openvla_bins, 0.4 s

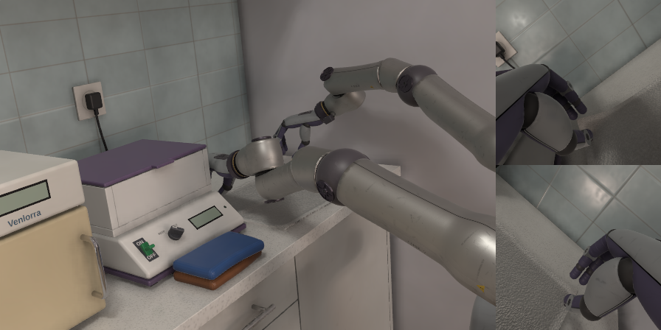R 121 -35 1654, -22 89 39, -90 -34 28, 24, tips 17 31 137, 24 72 138, 5 71 137, -14 72 134. L -91 65 1389, -28 74 61, 65 61 -44, 24, tips 17 -31 137, 24 -72 138, 5 -72 137, -14 -73 133. Camera 1368, -10 -96 -27

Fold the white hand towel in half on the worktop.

159 110 94 122 135 112 59 128 128 128 128 128 128 128 128 128 128 128 128 160 109 94 109 131 108 59 128 128 128 128 128 128 128 128 128 128 128 128
